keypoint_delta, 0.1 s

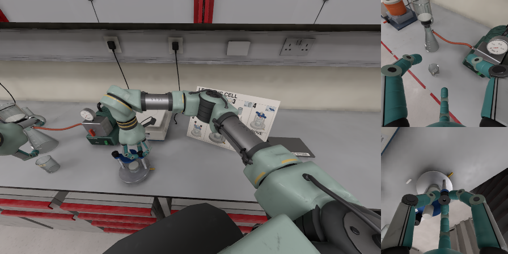R -207 420 332, 0 100 0, 30 0 -96, 20, tips 0 -18 145, 16 9 145, -15 10 145. L -562 306 307, -50 57 65, 51 -41 76, 100, tips 0 58 147, 50 -29 147, -50 -29 147. Base. Head -24 40. Camera 554, 0 64 76, 100 0 0

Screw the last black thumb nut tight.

R500496501501501486501501514t500499500i501500500m499500500 L500500500503499503498502496t500500500i500500500m500500500 B500500500
